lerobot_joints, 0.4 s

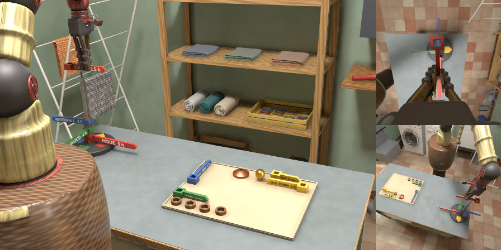R joints -10 40 17 57 0 66 -65, 774 131 1179, 0 0 -100, 97 -26 0, 9. Torso joints 402. Base. Camera -784 -541 1619, 90 17 -39, 17 -99 -4
{"j1.pos": -9.9, "j2.pos": 39.8, "j3.pos": 17.0, "j4.pos": 57.4, "j5.pos": 0.0, "j6.pos": 65.6, "j7.pos": -65.2, "grip.pos": 7, "t1.pos": 402.4, "forward.pos": 0.0, "left.pos": 0.0, "turn_left.pos": 0.0}

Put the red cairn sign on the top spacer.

{"j1.pos": -7.0, "j2.pos": 40.3, "j3.pos": 18.1, "j4.pos": 58.1, "j5.pos": -0.3, "j6.pos": 63.3, "j7.pos": -68.4, "grip.pos": 0, "t1.pos": 402.4, "forward.pos": -0.1, "left.pos": 0.0, "turn_left.pos": 0.0}
